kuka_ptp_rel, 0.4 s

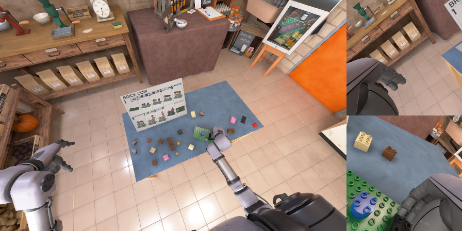R joints -20 12 107 -16 -60 51, 356 -387 30, 1 1 -100, 77 -63 0, 30, tips 14 23 124, 22 68 126, 5 68 125, -12 43 56, -28 40 51. L joints 11 36 130 32 -97 22, 471 365 308, 0 0 -100, -100 0 0, 96, tips 15 12 123, 26 -105 124, 5 -106 125, -16 -106 122, -40 -102 103. Torso joints 528. Base. Head -23 62. Camera 219 -25 842, 43 -18 -88, -39 -92 0

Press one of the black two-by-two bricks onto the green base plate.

R: PTP_REL {A1 0.82, A2 1.42, A3 3.33, A4 1.91, A5 -3.92, A6 -1.13}
R: GRIP(43.5)
R: SET_thumb({thumb_x 0.5, thumb_y -6.1, thumb_z 0.6})
R: SET_index({index_x 1.1, index_y 7.5, index_z 0.1})
R: SET_middle({middle_x 0.0, middle_y 7.5, middle_z 0.6})
R: SET_ring({ring_x -0.1, ring_y -3.3, ring_z 7.3})
R: SET_little({little_x 0.7, little_y -1.7, little_z 6.5})
L: PTP_REL {A1 0.09, A2 -0.12, A3 -0.07, A4 -0.08, A5 -0.04, A6 -0.10}
